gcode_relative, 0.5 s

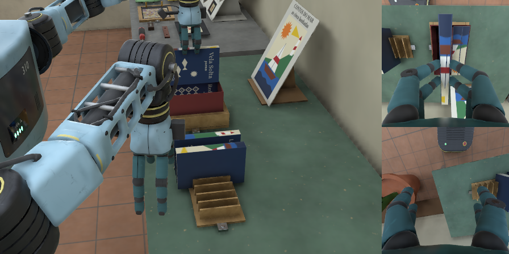R 392 -125 282, 0 0 -100, 0 100 0, 112, tips 19 -66 131, 19 66 131, -19 66 131, -19 -66 131. L 410 522 259, 0 -1 -100, -20 98 -1, 11, tips 19 13 130, 19 -14 130, -19 -14 131, -19 13 130. Base. Camera 496 -691 764, -6 84 -55, 100 6 -2

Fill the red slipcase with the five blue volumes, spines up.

T2 G91 G1 X-0.5 Y7.8 Z-54.6 A0.0 B0.0 C0.0 S0.0
